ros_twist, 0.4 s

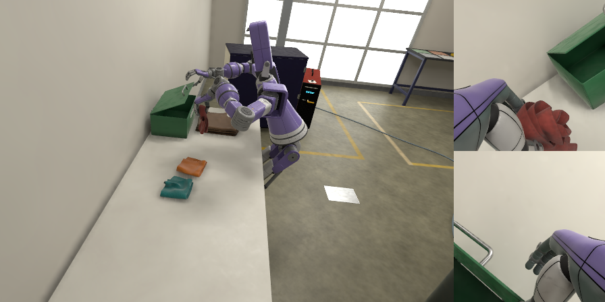R 577 -279 272, 69 25 -68, 64 23 73, 50, tips 15 14 124, 21 79 125, 4 79 125, -12 80 122. L 444 199 263, 0 0 -100, -100 1 0, 13, tips 15 -26 125, 22 -55 125, 3 -53 126, -13 -49 122. Base. Camera 290 1693 991, -1 -84 -54, -100 -5 9

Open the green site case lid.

right_twist: {linear: {x: 0.053, y: 0.000, z: 0.089}, angular: {x: 0.00, y: 0.00, z: 0.00}}
right_gripper: {position: 0.036}
right_thumb: {thumb_x: 0.000, thumb_y: 0.000, thumb_z: 0.000}
right_index: {index_x: 0.000, index_y: 0.000, index_z: 0.000}
right_middle: {middle_x: 0.000, middle_y: 0.000, middle_z: 0.000}
right_ring: {ring_x: 0.000, ring_y: 0.000, ring_z: 0.000}
left_twist: {linear: {x: 0.000, y: 0.000, z: 0.000}, angular: {x: 0.00, y: 0.00, z: 0.00}}
left_gripper: {position: 0.000}
left_thumb: {thumb_x: 0.000, thumb_y: 0.000, thumb_z: 0.000}
left_index: {index_x: 0.000, index_y: 0.000, index_z: 0.000}
left_middle: {middle_x: 0.000, middle_y: 0.000, middle_z: 0.000}
left_ring: {ring_x: 0.000, ring_y: 0.000, ring_z: 0.000}
cmd_vel: {linear: {x: 0.000, y: 0.000}, angular: {z: 0.000}}
